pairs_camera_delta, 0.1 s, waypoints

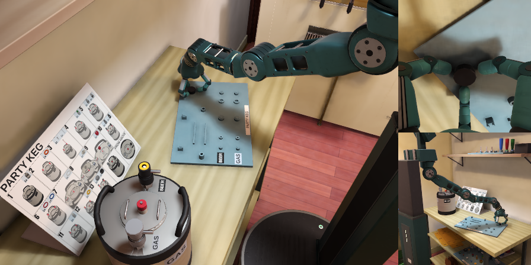R -31 -164 1369, 0 68 73, 46 65 -61, 45, tips 0 -31 136, 27 16 136, -26 15 136. Base. Camera 1705, 0 -68 -73

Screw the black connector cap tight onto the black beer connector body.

position x=+0 y=+3 z=+2 rotation rx=-0.1 ry=-0.4 rz=-0.2 grip=+1 thumb thumb_x=+0 thumb_y=+0 thumb_z=+0 index index_x=+0 index_y=+0 index_z=+0 middle middle_x=+0 middle_y=+0 middle_z=+0 | base forward=+0 left=+0 turn_left=+0.0
